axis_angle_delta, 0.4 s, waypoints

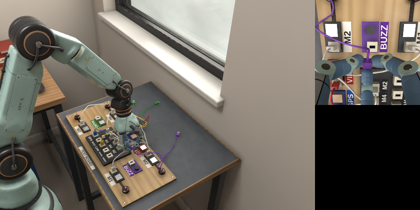R 326 -181 92, -9 -22 -97, -63 77 -12, 13, tips 0 -14 147, 12 7 146, -14 7 147. Base. Camera -279 -744 934, 64 46 -61, 58 -81 0

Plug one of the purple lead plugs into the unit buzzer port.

position: -0.4 -0.4 -0.3; rotation: -0.97 0.21 0.08 1.2; gripper: 0.0; thumb: -0.1 1.0 -0.5; index: -1.3 -0.9 -0.8; middle: 1.3 -0.9 -0.8
base: 0.1 0.0 0.0
